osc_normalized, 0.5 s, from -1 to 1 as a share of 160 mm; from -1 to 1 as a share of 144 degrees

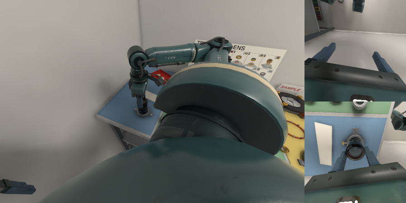R 294 -327 946, 0 0 -100, -41 91 0, 53. L 347 152 958, 1 1 -100, 0 100 1, 110. Base. Head -58 47. Camera 72 -67 1304, 36 -58 -73, -85 -53 0

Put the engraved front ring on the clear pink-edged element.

[-0.001, 0.001, -0.007, -0.001, -0.001, -0.403, 0.21, 0.000, 0.000, 0.000, 0.000, 0.000, 0.000, -1.00, 0.000, 0.000, 0.000, 0.000, 0.000]
